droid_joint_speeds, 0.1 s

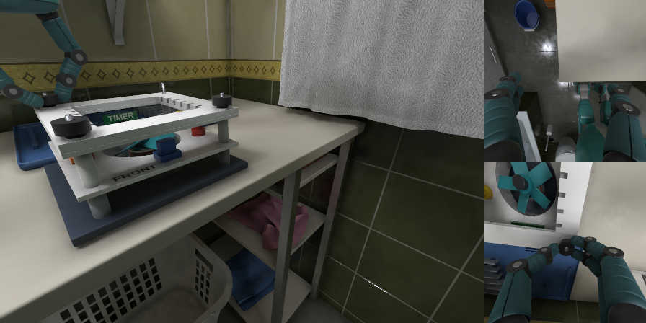R joints 112 45 -64 89 88 -99 -36, 545 -55 852, 2 -1 -100, -26 97 -1, 15, tips 0 -17 145, 12 16 146, -12 16 146. L joints 76 82 -18 131 -75 111 -21, 383 268 904, 0 0 -100, 0 -100 0, 126, tips 0 75 145, 12 -74 147, -12 -74 147. Torso joints 343. Base. Head -40 26. Camera 160 -59 895, 69 -58 -44, -64 -77 0

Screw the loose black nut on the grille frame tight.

[-0.06, -0.02, 0.12, -0.04, 0.02, -0.09, 2.24, 0.99, 0.000, 0.000, 0.000, 0.000, 0.000, 0.000, 0.000, 0.000, 0.000, 0.01, 0.00, 0.00, 0.00, 0.00, 0.00, 0.00, 0.00, 0.000, 0.000, 0.000, 0.000, 0.000, 0.000, 0.000, 0.000, 0.000, -0.001, 0.000, 0.000, 0.00, 0.00, 0.00]
